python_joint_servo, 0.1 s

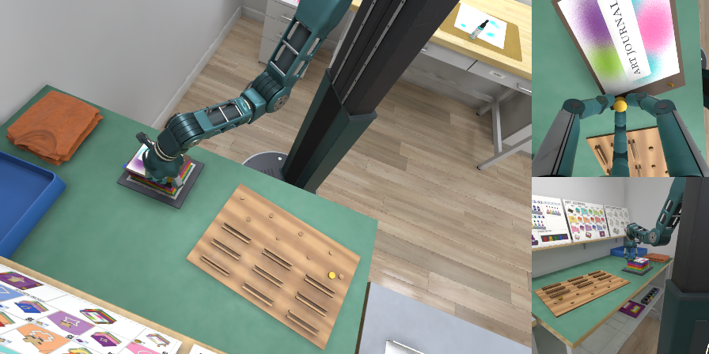R joints -26 20 83 -17 -67 -155, 525 180 100, 0 -1 -100, -100 -3 0, 19, tips 0 -18 152, 16 9 153, -15 8 153. Torso joints 836. Base. Camera 450 560 863, -25 -39 -89, -96 25 15
arm.servo_j([-0.450, 0.357, 1.450, -0.296, -1.170, -2.699])
arm.gripper.move(0.019)
arm.move_thumb(0.000, -0.018, 0.152)
arm.move_index(0.016, 0.009, 0.153)
arm.move_middle(-0.015, 0.008, 0.153)
torso.move(0.836)
base.move(0.000, 0.000, 0.000)

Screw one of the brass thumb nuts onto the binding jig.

arm.servo_j([-0.470, 0.372, 1.427, -0.388, -1.211, -2.547])
arm.gripper.move(0.002)
arm.move_thumb(0.000, -0.008, 0.147)
arm.move_index(0.001, 0.000, 0.145)
arm.move_middle(-0.001, 0.000, 0.145)
